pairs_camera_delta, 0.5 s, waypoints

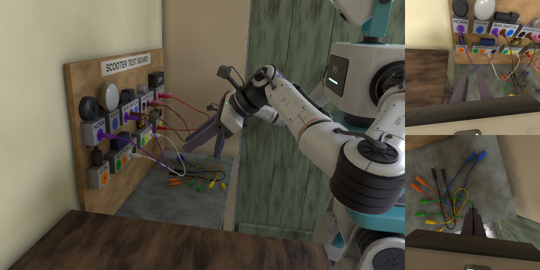R 63 89 1322, -21 91 36, 56 -19 80, 2. L -32 22 779, -70 52 49, 17 -54 82, 26. Base. Camera 1320, 3 -94 -33

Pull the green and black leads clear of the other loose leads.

R: position x=+8 y=-99 z=-47 rotation rx=-3.1 ry=+9.0 rz=+32.4 grip=-2 | L: position x=+0 y=+0 z=+0 rotation rx=+0.0 ry=+0.0 rz=-0.1 | base forward=+0 left=+0 turn_left=+0.0
